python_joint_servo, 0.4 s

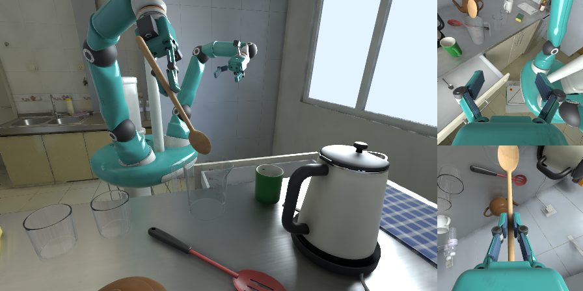R joints -1 14 58 146 -77 -117, 545 -406 483, 48 -27 -84, 85 40 35, 11. L joints -1 4 90 39 92 93, 385 113 470, -10 -85 -51, -99 4 13, 96. Torso joints 511. Camera 859 -737 525, -48 80 -36, 86 51 1
right.servo_j([-0.017, 0.238, 1.013, 2.540, -1.342, -2.035])
right.gripper.move(0.011)
left.servo_j([-0.012, 0.076, 1.564, 0.682, 1.609, 1.622])
left.gripper.move(0.096)
torso.move(0.511)

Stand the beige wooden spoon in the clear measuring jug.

right.servo_j([0.000, 0.193, 1.226, 2.519, -1.194, -1.949])
right.gripper.move(0.000)
